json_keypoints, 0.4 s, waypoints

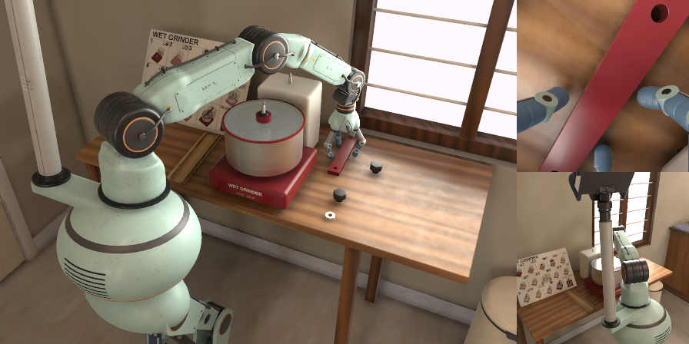R 570 -314 19, 0 -1 -100, -3 100 -1, 70, tips 0 -42 146, 37 22 147, -37 22 147. Base. Camera -765 -689 979, 71 36 -61, 44 -90 -2
{"arm": {"points": [570.0, -313.2, 138.9, 571.0, -359.1, 19.3, 568.5, -269.5, 18.5], "thumb": [0.0, -42.5, 146.5], "index": [37.2, 21.7, 146.6], "middle": [-37.1, 21.6, 146.6]}, "base": [0.0, 0.0, 0.000]}

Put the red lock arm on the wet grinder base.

{"arm": {"points": [569.9, -313.2, 133.8, 571.1, -356.7, 14.3, 568.7, -272.1, 13.4], "thumb": [0.0, -36.6, 146.5], "index": [32.3, 18.7, 146.5], "middle": [-32.1, 18.6, 146.6]}, "base": [-0.1, -0.2, 0.000]}
